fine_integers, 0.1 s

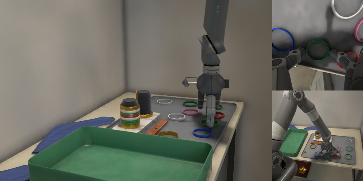R 483 -161 28, 0 -1 -100, 49 -87 1, 69, tips 0 -48 176, 30 121 160, 0 45 178, -30 121 160. Camera -20 888 433, 61 -75 -25, -78 -63 -2
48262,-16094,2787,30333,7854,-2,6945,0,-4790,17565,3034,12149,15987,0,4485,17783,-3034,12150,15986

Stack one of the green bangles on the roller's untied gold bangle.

48247,-16129,2547,30272,7834,-1,4951,0,-4403,17584,3034,12526,15612,0,4074,17785,-3034,12526,15612
